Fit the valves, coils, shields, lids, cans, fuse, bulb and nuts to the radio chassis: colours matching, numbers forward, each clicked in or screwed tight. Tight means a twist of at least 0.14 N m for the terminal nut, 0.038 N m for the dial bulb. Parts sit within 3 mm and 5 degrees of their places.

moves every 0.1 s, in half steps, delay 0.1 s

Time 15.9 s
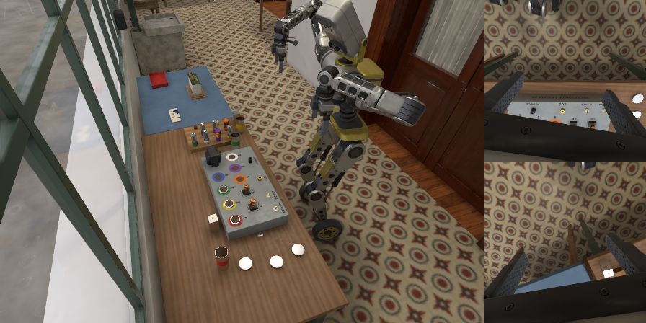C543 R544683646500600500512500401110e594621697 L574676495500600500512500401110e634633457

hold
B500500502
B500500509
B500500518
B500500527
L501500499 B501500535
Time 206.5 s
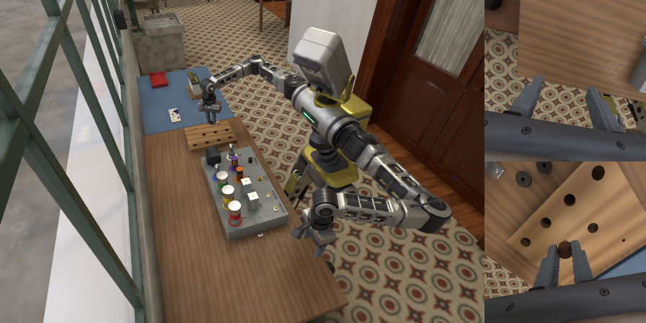C543 R455722564499600500402499517018e512661606 L553704373500600500466500594060e624659372

R573482431
R571482429
R568482430
R567482428
R567482425e469492478 Le500502500
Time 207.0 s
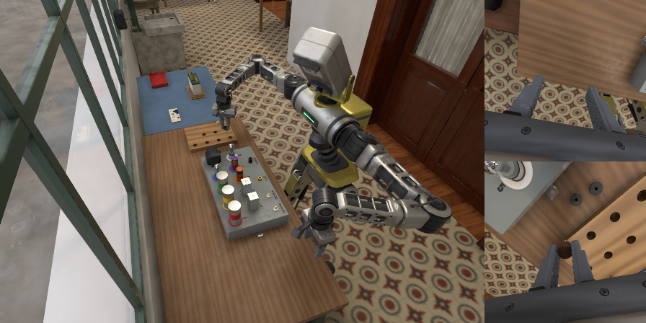C543 R476716543500600500402500517018e511660606 L553704373500600500466500594060e624659372

R565482424
R561482423
R561486423
R559490422e440486435
R556494419
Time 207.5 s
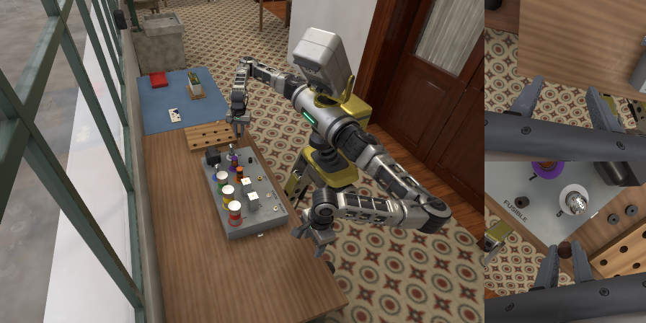C543 R492712524500600500401500517018e501658597 L553704373500600500466500594060e624660372

R548502428
R540510440
R527518457
R517524472
R508526488
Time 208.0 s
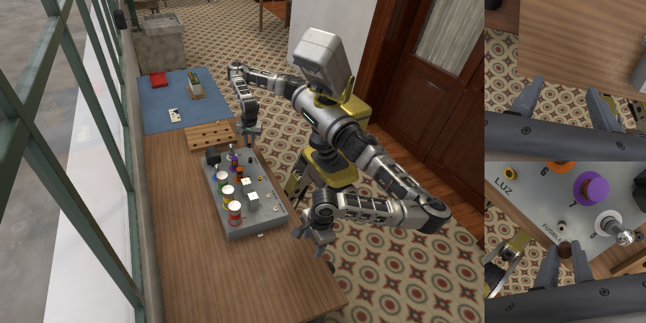C543 R503715507500600500401500517018e487657578 L553704373500600500466500594060e624660372

R503522497
R500514500
hold
hold
hold
R499512501
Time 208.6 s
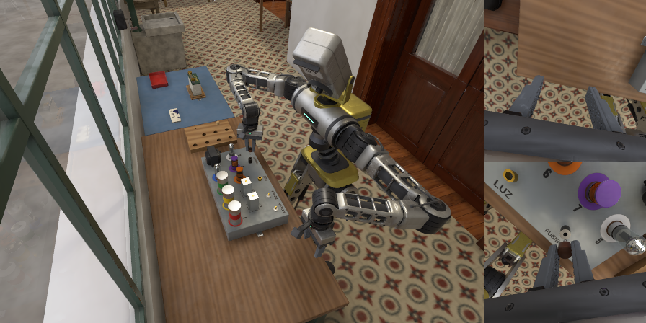C543 R504719506500600500402500517018e486659576 L553704373500600500466500594060e624660372

R500524500
R500528500
R500528500
R500522500
R500516500
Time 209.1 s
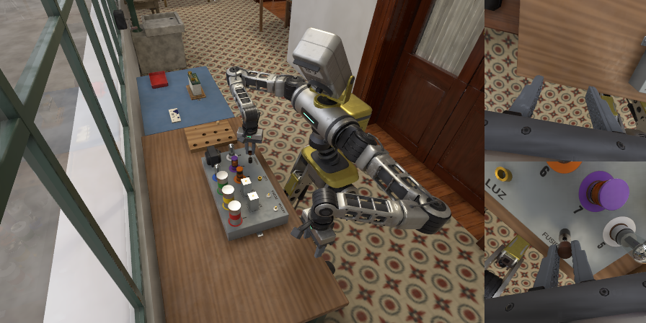C543 R504725506500600500402500517018e486663576 L553704373500600500466500594060e624660372

hold
hold
hold
R500508500
R500516500
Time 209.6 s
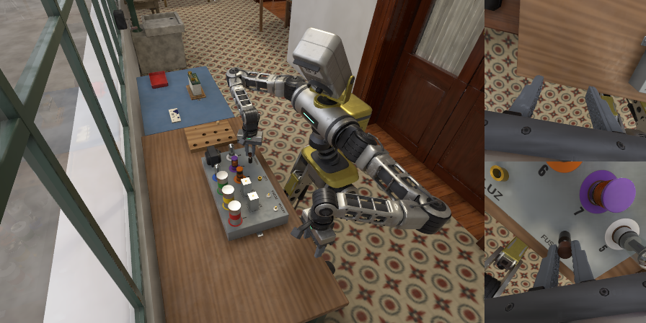C543 R504727506500600500402500517018e486664576 L553704373500600500466500594060e624660372

R499520501e500504494
R499524501e500506494
R499522501e500506494
R499528501
R499530501
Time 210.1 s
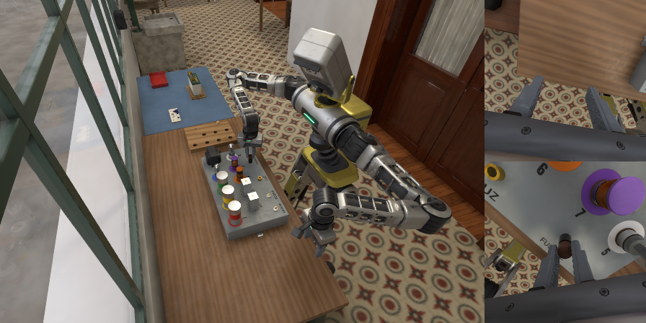C543 R504730506500600499401500517018e486664576 L553704373500600500466500594060e624660372

R499532501
hold
hold
hold
R499518501
R499506501
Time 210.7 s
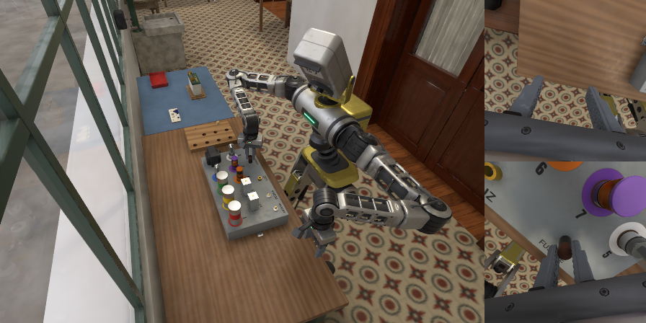C543 R504731506499600499401500517018e486665575 L553704373500600500466500594060e624660372

R499500501
R499496501
R499494501
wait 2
R499496501
hold
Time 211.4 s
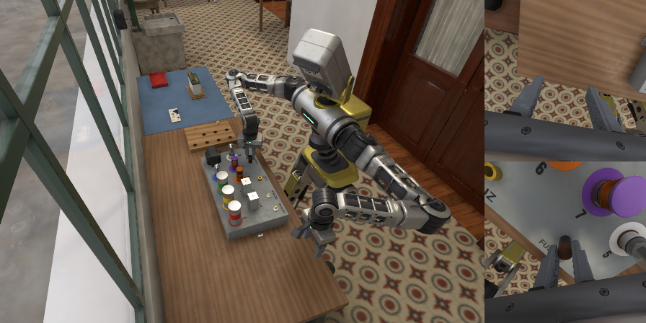C543 R504731506500600499401501517018e486665576 L553704373500600500466500594060e624660372

hold
R499496501501500501524
hold
hold
hold
R500488500
